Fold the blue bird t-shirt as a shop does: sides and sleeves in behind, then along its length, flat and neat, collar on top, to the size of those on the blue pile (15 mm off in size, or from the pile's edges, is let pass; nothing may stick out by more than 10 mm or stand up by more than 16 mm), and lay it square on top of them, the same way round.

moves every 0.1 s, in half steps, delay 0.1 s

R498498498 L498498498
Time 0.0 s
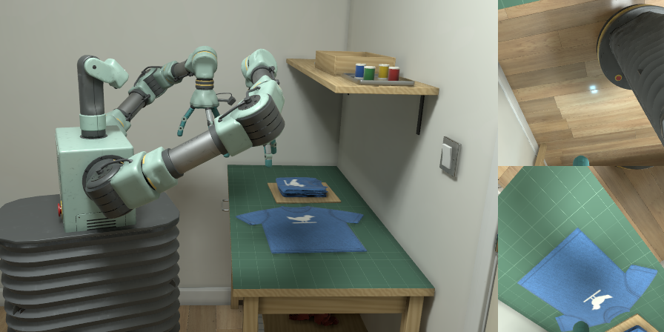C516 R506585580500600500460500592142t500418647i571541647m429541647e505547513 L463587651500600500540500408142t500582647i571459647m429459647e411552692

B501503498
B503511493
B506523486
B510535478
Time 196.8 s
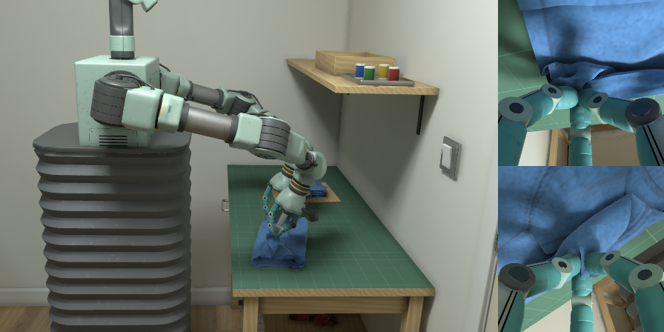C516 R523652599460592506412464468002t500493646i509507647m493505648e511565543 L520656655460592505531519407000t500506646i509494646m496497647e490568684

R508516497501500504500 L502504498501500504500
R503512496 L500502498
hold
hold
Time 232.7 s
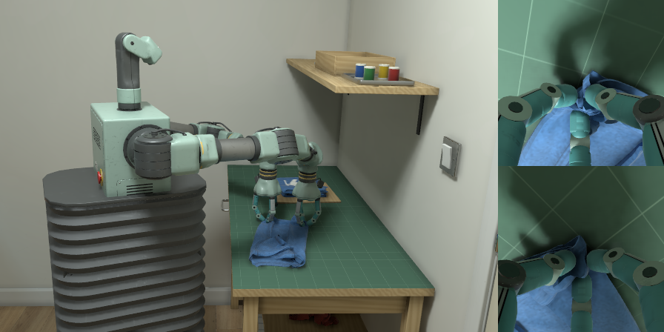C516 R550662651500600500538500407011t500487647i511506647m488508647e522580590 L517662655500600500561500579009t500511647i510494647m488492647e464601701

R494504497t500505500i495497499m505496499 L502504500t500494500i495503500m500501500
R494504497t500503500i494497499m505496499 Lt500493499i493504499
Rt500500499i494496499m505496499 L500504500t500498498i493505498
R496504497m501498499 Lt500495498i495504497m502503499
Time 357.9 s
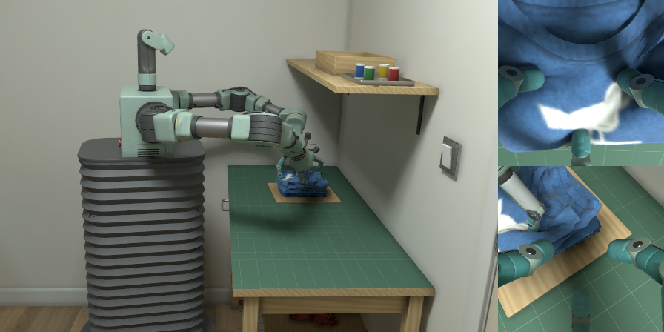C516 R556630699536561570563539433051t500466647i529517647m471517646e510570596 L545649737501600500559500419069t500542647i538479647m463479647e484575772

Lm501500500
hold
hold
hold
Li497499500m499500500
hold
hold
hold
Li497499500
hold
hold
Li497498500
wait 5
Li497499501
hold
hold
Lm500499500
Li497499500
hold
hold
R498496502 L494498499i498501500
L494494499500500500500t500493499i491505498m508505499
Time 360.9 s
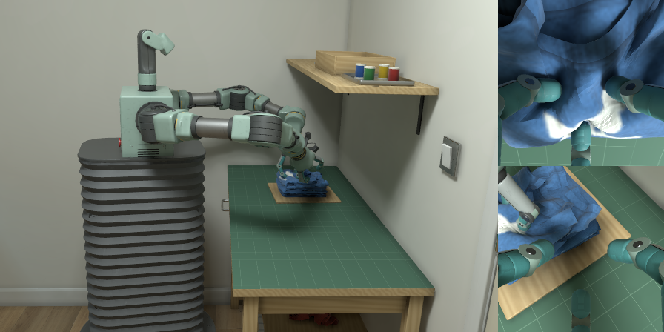C516 R557629700537560571563540433051t500466647i529517647m471517646e510570596 L544646736501600501559500419031t500527643i518489642m481489642e484573773

R501490508502498498500 L494466499499500494500i501499502m499499502
R501490508502498498500 L494468501501500494500t500501502i503498503m497498503
R501490508502498498500 L494468501501498490500
R501490506502498498500 L492468501502498484500t500507502i510495503m491495503
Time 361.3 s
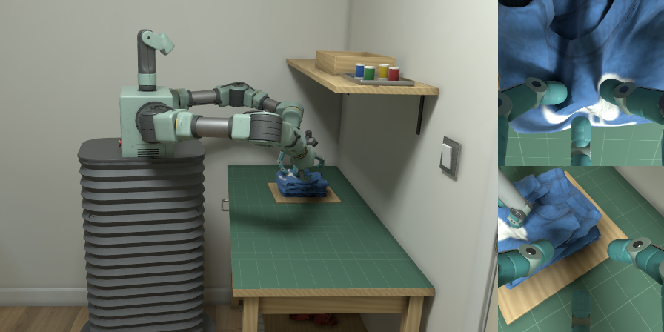C516 R558628701536559572565540435051t500466647i529517647m471517646e510570597 L544641737506600501559498419033t500527645i520488645m479488645e482570775

R501490506504498499500 L488468498501498478500t500513502i514492502m487493502
R499492506 L486472498501500480500
hold
L494490499501500494500t500502500m497498500
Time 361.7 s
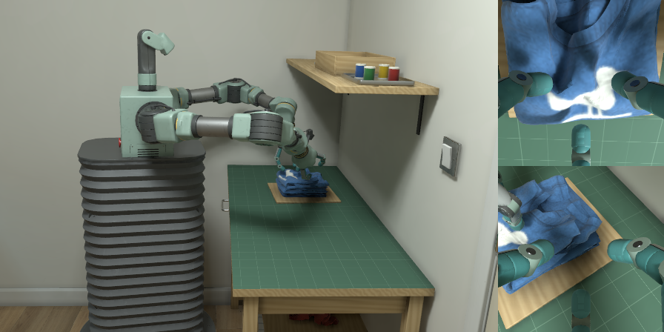C516 R558627702536558573565541436051t500466647i529517647m471517646e511570597 L542637736517599502559491419061t500539647i533481646m467481647e479567781

hold
hold
L498498502
R496496501 L496496499
hold
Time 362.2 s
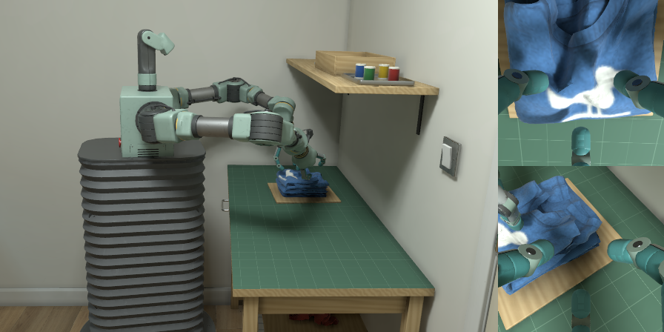C516 R558627702536558573565541436051t500466647i529517647m471517646e511570598 L543636736517598502559491420062t500539647i533481646m466481647e479567781

Re501500506 Le503506496
Re501502506 Le503510496
Re499504506 Le501512496
Re499504504 L498496502e501512496
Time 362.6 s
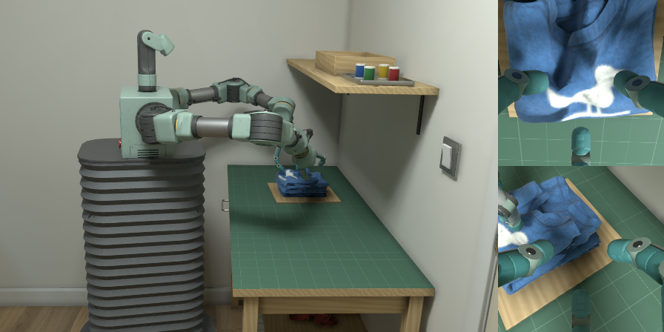C516 R559627702536558573565541436051t500466647i529517647m471517646e511570598 L542636736517598502559491419062t500539647i534481646m466481647e479568781

Re497506504 Le501514496
R496494501e497504504 Le499514496
Re497506506 Le499518494
Re495510505 Le499520494
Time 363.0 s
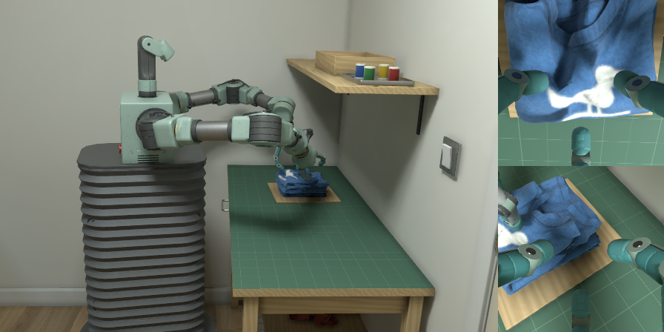C516 R558627702536558573565541436051t500466647i529517647m471517646e510571597 L542636736517598502559491420062t500539647i534481646m466481647e479570781

Re495512503 Le499520492
Re495514503 Le499522492
Re494516503 Le499522492
Re494518503 L498496500e497522492
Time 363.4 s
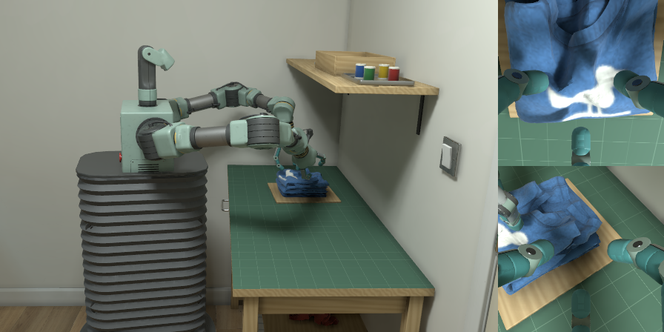C516 R558627702536558573565541436051t500466647i529517647m471517646e509573597 L542636736517598502559491420062t500539647i534481646m466481647e478573780

Re494522503 Le497522490
Re494526501 Le497522490
Re494528501 Le497524490
Re494530501 Le497524490
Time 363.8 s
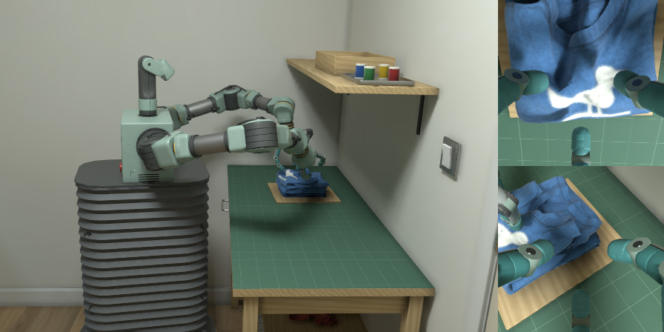C516 R558627702536558573565541436051t500466647i529517647m471517646e507576597 L543636736517598502559491420062t500539647i534481646m466481647e477576779

Re494532501 Le497524490
Re494532501 Le498524488
Re494534501 Le498524488
Re495534503 Le496524487
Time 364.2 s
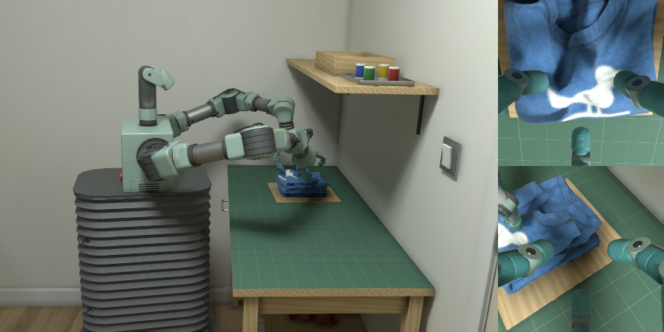C516 R558627702536558573565541436051t500466647i529517647m471517646e506581597 L543636736517598502559491420062t500539647i534481646m466481647e476580778

Re495534503 L498498502e496526485
Re495536503 Le496526485
Re495534503 Le498526486
Re497528504 L496498499e498520486
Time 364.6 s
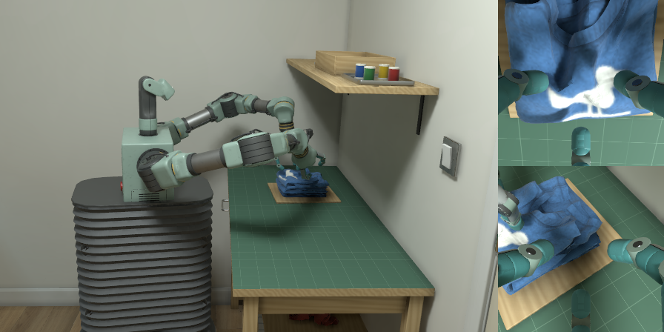C516 R558627702536558573565541436051t500466647i529517647m471517646e504586597 L543636736517598502559491420062t500539647i534481646m466481647e475583776

R496498499e499522504 Le500516488
Re499516504
hold
hold
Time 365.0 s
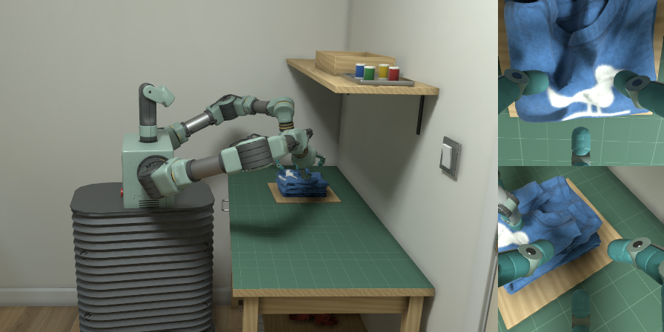C516 R558627702536558573565541436051t500466647i529517647m471517646e504589597 L542636736517598502559491420062t500539647i534481646m466481647e474585775

R498500502
hold
hold
L496498501501500496500
L492496501501500494500
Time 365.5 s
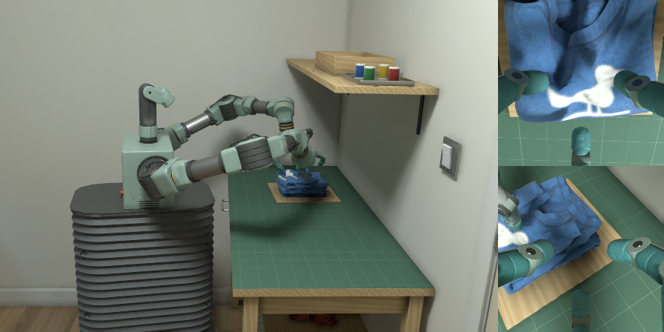C516 R558627702536558573565541436051t500466647i529517647m471517646e504589597 L542636736517598502559491420062t500539647i534481646m466481647e474585775

L488492500501500490500
L484490500502500488500
L480490501502498482500
L476490501501498480500
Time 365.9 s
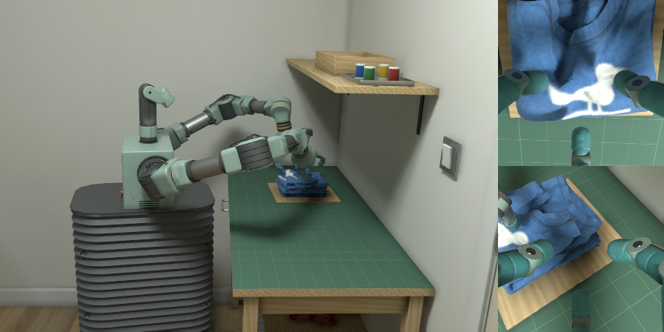C516 R558627702536558573565541436051t500466647i529517647m471517646e504589597 L541635736523597503558489419062t500539647i534481646m466481647e471584779

L474490498501498476500
L472490498502500474500
L472494498504500474500
L472496498504498474500
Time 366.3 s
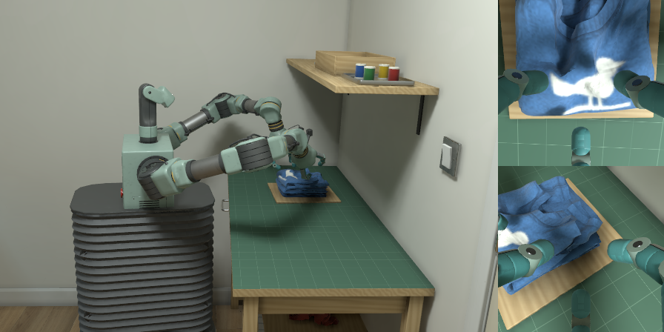C516 R558627702536558573565541436051t500466647i529517647m471517646e504589597 L537634736539592505556481420062t500539647i534481646m466481647e467584785

L472498498504498474500
L472498498502498474500
L472500498502500474500
L472504500504500474500
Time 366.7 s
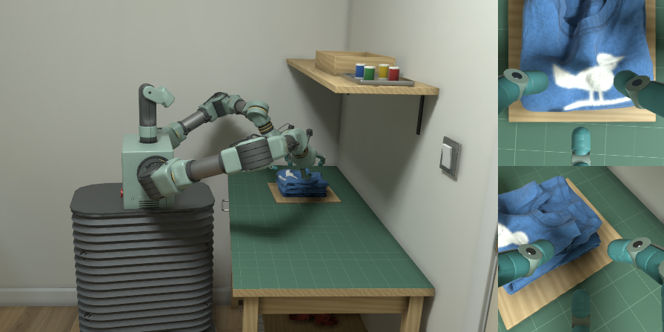C516 R558627702536558573565541436051t500466647i529517647m471517646e504589597 L533634736552585507554473420062t500539647i534481646m466481647e463584790

L472510500504500474500
L472518500503500476500
L474522498503500476500
L478524499503500476500
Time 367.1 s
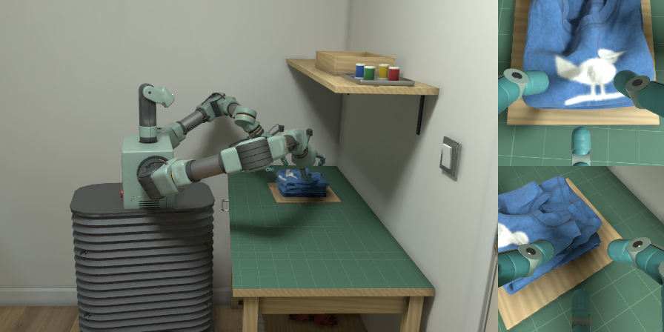C516 R558627702536558573565541436051t500466647i529517647m471517646e504589597 L529635736563577508550468419062t500539647i534481646m466481647e461586794

L482526500503500478500
L488524498502500482500
L494526499502500486500
L498524500501500490500
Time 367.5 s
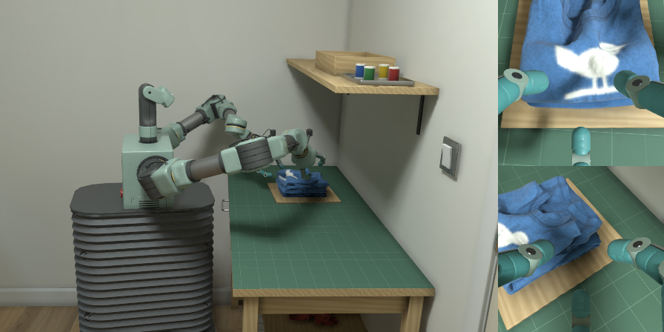C516 R558627702536558573565541436051t500466647i529517647m471517646e504589597 L527640736572569510546464419062t500539647i534481646m466481647e461589795

L500526500501500494500
L500526500501500496500
L502524500501500496500
L504520501501500496500
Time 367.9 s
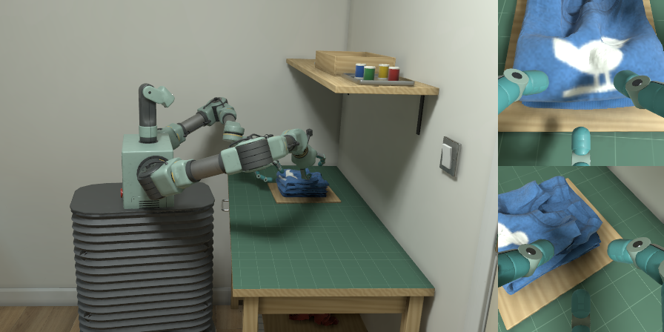C516 R558627702536558573565541436051t500466647i529517647m471517646e504589597 L527645736575565510544462419062t500539647i534481646m466481647e462592795

L504516501
L504512501500500498500
hold
hold
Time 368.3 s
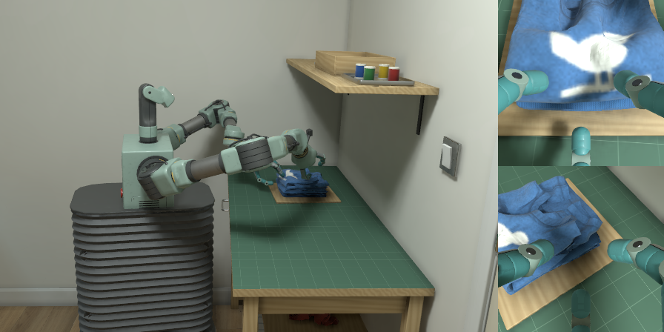C516 R558627702536558573565541436051t500466647i529517647m471517646e504589597 L528648736576564510544462419062t500539647i534481646m466481647e463594795

hold
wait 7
L502498498
L506498499500500502500
L508498499499500506500
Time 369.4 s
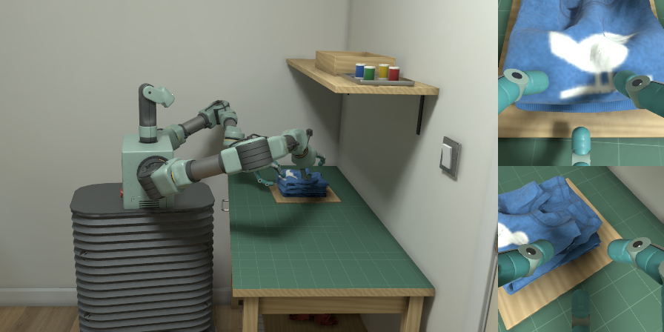C516 R558627702536558573565541436051t500466647i529517647m471517646e504589597 L529648736576565510544462418062t500539647i534481646m466481647e464594795

L510496501499500508500
L512496504499500508500
L512496504499500508500
L514496502499500508500
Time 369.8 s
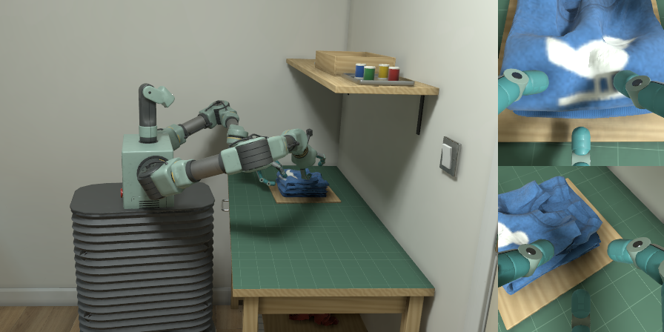C516 R558627702536558573565541436051t500466647i529517647m471517646e504589597 L531648736573568510545463419062t500539647i534481646m466481647e464594795

L512496502499500508500
L512496502499500508500
L508496503499500506500
hold
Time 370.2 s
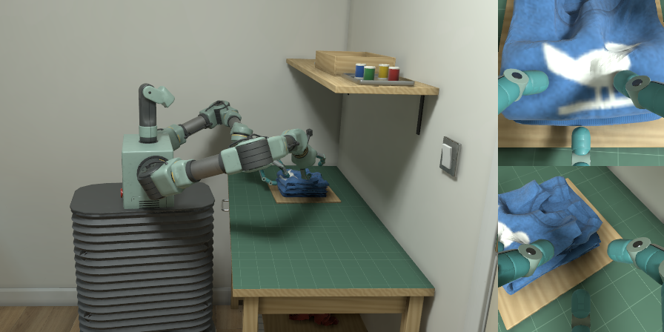C516 R558627702536558573565541436051t500466647i529517647m471517646e504589597 L533648736569572509547465419062t500539647i534481646m466481647e464594794

L500498500
hold
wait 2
L498500500t500495500i496502500m505503500
L496502499500500502500
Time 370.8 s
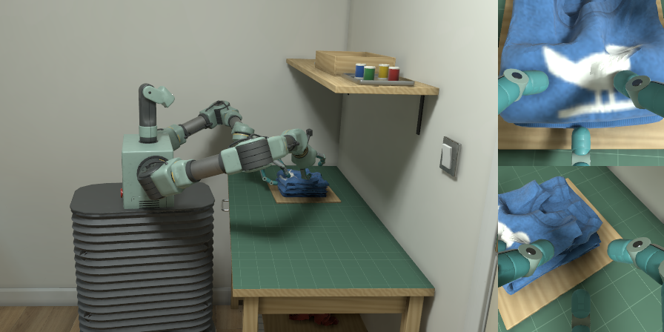C516 R558627702536558573565541436051t500466647i529517647m471517646e504589597 L534648736569572509547465419058t500537647i532481646m468482647e464594794

L494502499t500495500i496502500
L494502501t500495500i496503500m505503500
L494502501500500502500t500495500i496503500m505503500
L494502501t500495500i496502500m505503500
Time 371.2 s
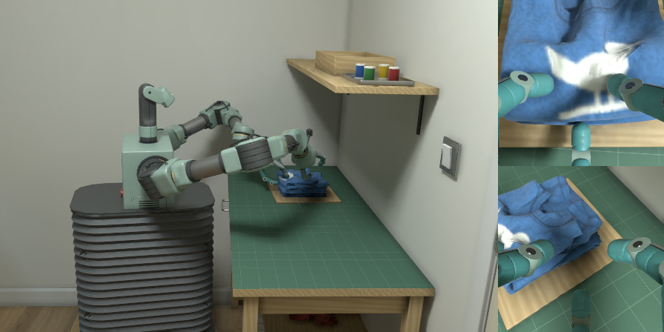C516 R558627702536558573565541436051t500466647i529517647m471517646e504589597 L533648736568573509548466419048t500531647i528484647m473484647e464594794

L496502499t500495500i496502500m505503500
L496502499t500495500i496502500m505503500
L496502499t500495500i496502500m505503500
L496502499500500498500t500495500i496502500m505503500
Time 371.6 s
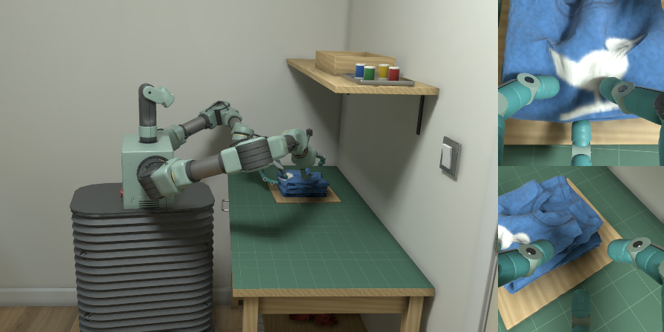C516 R558627702536558573565541436051t500466647i529517647m471517646e504589597 L532649736567573509548466419037t500525647i525486647m477487647e465595794

L496500499t500495500i495502500m505503500
L496500499501500496500t500495500i495503500m506503500
Lt500495500i495503500m506503499
L496500499501500496500t500495500i495503500m506503499
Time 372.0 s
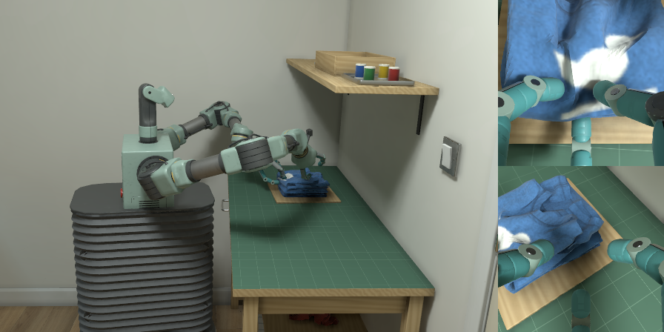C516 R558627702536558573565541436051t500466647i529517647m471517646e504589597 L532650736569572509547465419026t500519647i520489647m482490647e465595795

L496500499501500496500t500495500i494503500m506503500
L496500499501500494500t500495500i494503500m505503500
L496500499501500492500t500495500i494503500m505503500
L498500500501500492500t500495500i494503499m506503499
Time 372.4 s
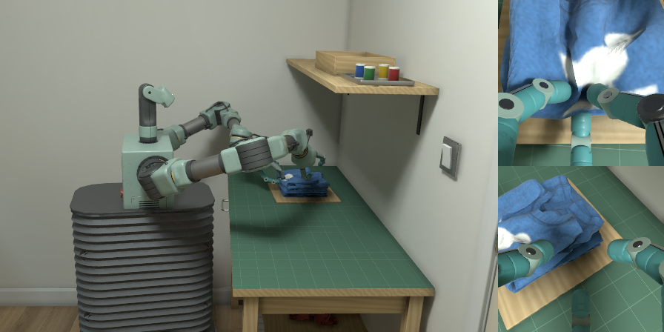C516 R558627702536558573565541436051t500466647i529517647m471517646e504589597 L532650736571570510546464419014t500513647i515492648m487493647e465595795

L498500500501500492500t500495500i493503499m506503499
L500498500501500494500t500494500i493503499m506503499
L498498500501500494500t500494499i494503499m506504499
L500498500t500493499i493503499m507504499
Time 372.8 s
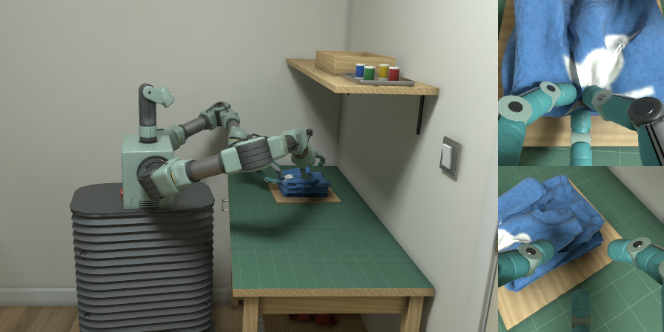C516 R558627702536558573565541436051t500466647i529517647m471517646e504589597 L532650736574567510545463419007t500509648i511494648m490494649e465595795

L500498500501500496500t500497498i492504498m503502498
Lt500493497i492504496m508505496
Lt500487493i484508490m516510490
Lt500481490i478512485m523514485
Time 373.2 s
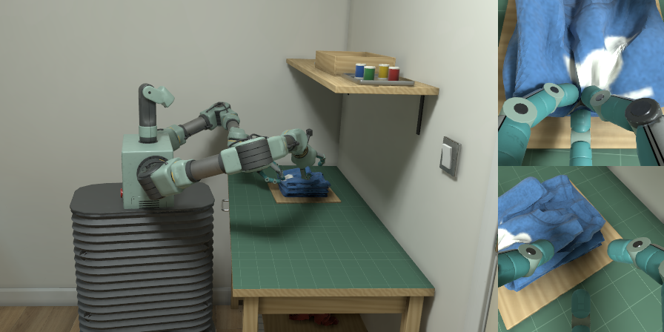C516 R558627702536558573565541436051t500466647i529517647m471517646e504589597 L532650736575566510544463418004t500508648i510495648m491494648e465596795

Lt500480489i477513484m524515483
Lt500483491i480511487m521513486
Lt500488494i486508491m515510491
Lt500489495i487507493m513509493
hold
L496496499
L496494499
L496492499
L496490499
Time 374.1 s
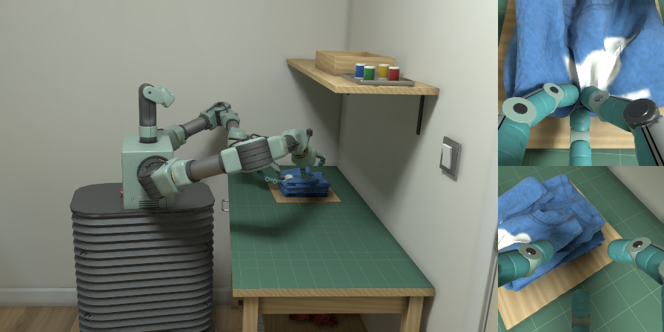C516 R558627702536558573565541436051t500466647i529517647m471517646e504589597 L532649736575566510544463418005t500508648i510495648m491494649e465595795

L494490499
L492492499
L490492501
L490494501
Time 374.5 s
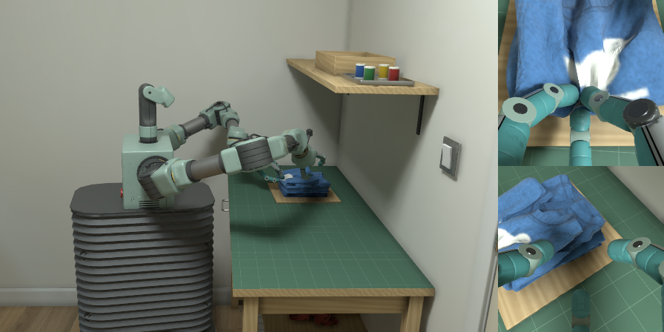C516 R558627702536558573565541436051t500466647i529517647m471517646e504589597 L531648736575566510544463418004t500508648i510495648m491494649e464595795

L490494501
L488496498
L486496498
L484496498
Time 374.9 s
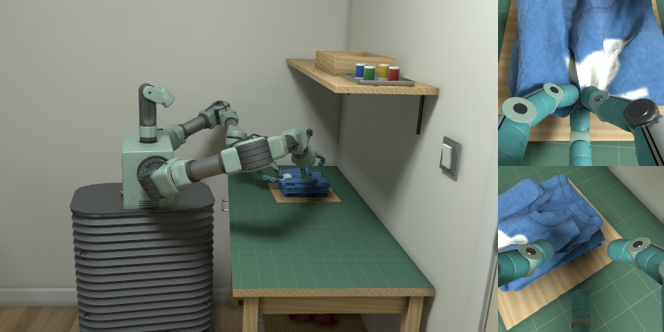C516 R558627702536558573565541436051t500466647i529517647m471517646e504589597 L529648736575566510544463418004t500508648i510495648m491494649e464594795

L484496498
L486496498
L488498498
L490498499
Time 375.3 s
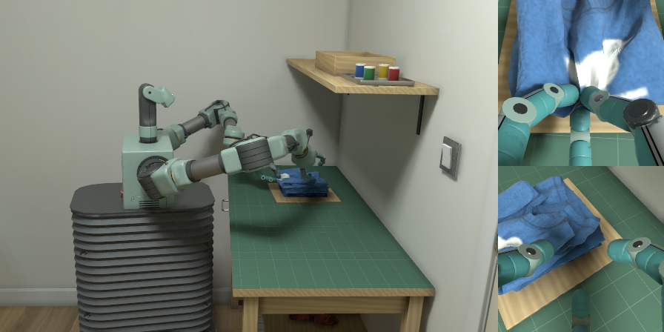C516 R558627702536558573565541436051t500466647i529517647m471517646e504589597 L527648736575566510544463418004t500508648i510495648m491494649e463593795

L492498499
hold
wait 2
L496498499
L494500499
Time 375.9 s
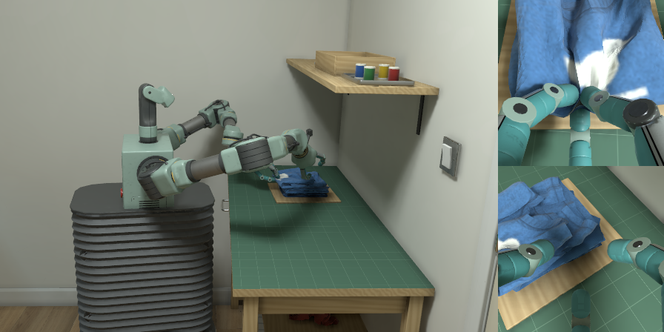C516 R558627702536558573565541436051t500466647i529517647m471517646e504589597 L527648735575566510544463418004t500508648i510495648m491494649e463593795

L492500497
L492502497
L492502497
L490502499
